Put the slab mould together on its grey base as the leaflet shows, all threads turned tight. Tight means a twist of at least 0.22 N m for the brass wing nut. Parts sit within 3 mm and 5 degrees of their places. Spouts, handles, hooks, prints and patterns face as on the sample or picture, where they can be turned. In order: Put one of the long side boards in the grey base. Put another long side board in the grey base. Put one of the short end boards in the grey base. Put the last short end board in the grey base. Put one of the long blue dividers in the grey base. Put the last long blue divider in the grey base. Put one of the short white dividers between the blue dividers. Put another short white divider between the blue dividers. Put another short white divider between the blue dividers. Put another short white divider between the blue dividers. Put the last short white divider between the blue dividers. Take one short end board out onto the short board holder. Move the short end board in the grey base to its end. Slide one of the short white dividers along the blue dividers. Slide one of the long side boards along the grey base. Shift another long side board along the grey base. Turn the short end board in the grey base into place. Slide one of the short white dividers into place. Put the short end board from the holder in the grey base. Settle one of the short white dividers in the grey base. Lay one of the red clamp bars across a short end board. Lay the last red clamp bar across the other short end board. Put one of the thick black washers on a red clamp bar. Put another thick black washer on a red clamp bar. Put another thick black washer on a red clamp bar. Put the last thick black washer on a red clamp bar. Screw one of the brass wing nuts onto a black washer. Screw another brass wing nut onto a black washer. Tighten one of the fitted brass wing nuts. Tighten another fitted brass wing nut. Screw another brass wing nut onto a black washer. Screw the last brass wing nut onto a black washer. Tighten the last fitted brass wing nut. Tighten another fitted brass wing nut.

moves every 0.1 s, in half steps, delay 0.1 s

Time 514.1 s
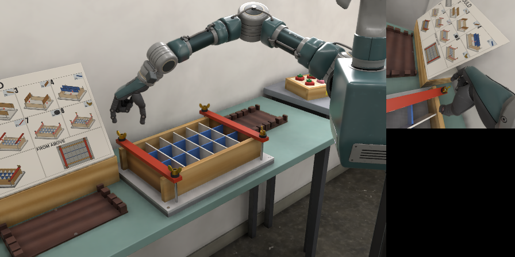C526 R448623526493600501400493504048t516504625i515590626m506544574r490540566l478539560e546561565

R563466428499502503500e516468499
R556468419500504500500
R551466417501506497500
R547464416500504494500
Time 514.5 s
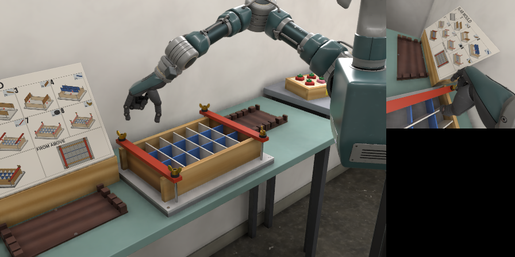C526 R460616511490600501401490507047t515504624i515589626m506544574r490540566l478539560e550553565

R540462420500502492500
R531462432500500492500e489468466
R523466447500498492500e492474469
R514476464498498494500e493486479
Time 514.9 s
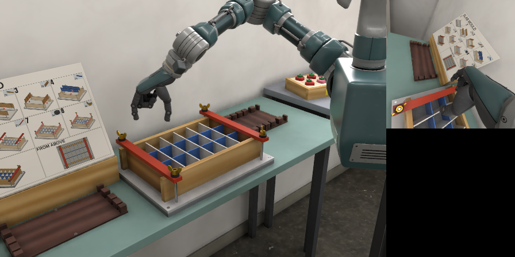C526 R468608495496600501400496508047t515504624i515589626m506544574r490540566l478539560e548546557

R508486479499498496500
R505492488
hold
hold
